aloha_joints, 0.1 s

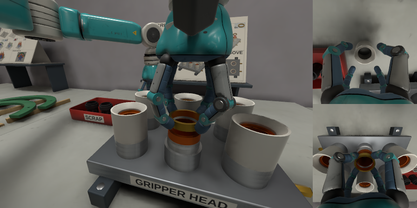R joints 98 7 -70 91 93 -92 40, 310 106 139, 0 1 -100, 45 89 1, 43, tips 0 -28 123, 28 0 123, 0 28 122, -29 0 122. L joints 73 62 -69 88 -94 81 15, 537 317 70, 9 -1 -100, 89 -45 8, 75, tips 0 44 123, 44 0 123, 0 -44 123, -44 0 123. Torso joints 405. Base. Head 34 21. Camera 154 52 217, 78 52 -35, 56 -83 0
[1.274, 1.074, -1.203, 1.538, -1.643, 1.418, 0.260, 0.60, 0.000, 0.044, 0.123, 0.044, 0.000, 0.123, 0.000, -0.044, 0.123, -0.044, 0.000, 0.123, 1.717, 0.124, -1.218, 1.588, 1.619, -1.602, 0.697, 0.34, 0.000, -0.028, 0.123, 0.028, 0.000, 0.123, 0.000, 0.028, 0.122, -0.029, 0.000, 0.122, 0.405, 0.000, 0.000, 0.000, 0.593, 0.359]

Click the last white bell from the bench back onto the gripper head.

[1.243, 1.056, -1.215, 1.525, -1.669, 1.382, 0.258, 0.60, 0.000, 0.044, 0.123, 0.045, 0.000, 0.123, 0.000, -0.045, 0.123, -0.044, 0.000, 0.123, 1.710, 0.119, -1.225, 1.585, 1.610, -1.596, 0.696, 0.22, -0.001, -0.013, 0.117, 0.010, 0.003, 0.116, -0.008, 0.005, 0.111, -0.004, 0.003, 0.111, 0.405, 0.000, 0.000, 0.000, 0.592, 0.359]
